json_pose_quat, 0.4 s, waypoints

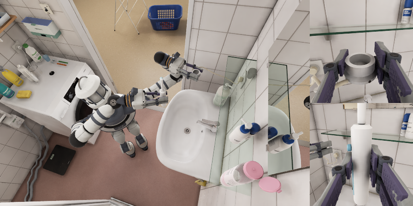R 279 278 1372, 39 92 -1, 92 -39 0, 25. L 222 508 1330, 87 50 -2, 50 -87 0, 43. Camera 651 102 2053, -46 16 -87, 46 88 -9
{"right": {"position": [0.279, 0.278, 1.372], "rotation": [0.386, -0.594, -0.393, -0.586], "gripper": 0.025}, "left": {"position": [0.222, 0.508, 1.330], "rotation": [0.182, -0.689, -0.182, -0.677], "gripper": 0.043}}

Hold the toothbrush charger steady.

{"right": {"position": [0.289, 0.300, 1.364], "rotation": [0.395, -0.584, -0.388, -0.594], "gripper": 0.000}, "left": {"position": [0.301, 0.414, 1.240], "rotation": [0.058, -0.716, -0.063, -0.693], "gripper": 0.033}}
